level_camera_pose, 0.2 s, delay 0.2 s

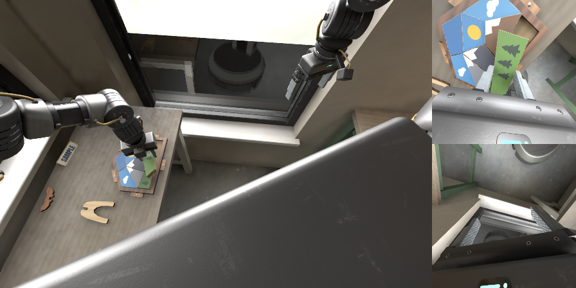R 274 452 428, 0 100 0, -92 0 -40, 110. L -265 702 321, 1 100 -1, 96 0 27, 43. Base. Camera 779, 0 88 47, 100 0 0
R569613357500600500408500460110 L434676330501600499596500527043 B500500500

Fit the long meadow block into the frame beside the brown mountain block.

L435677338500600500600500495034
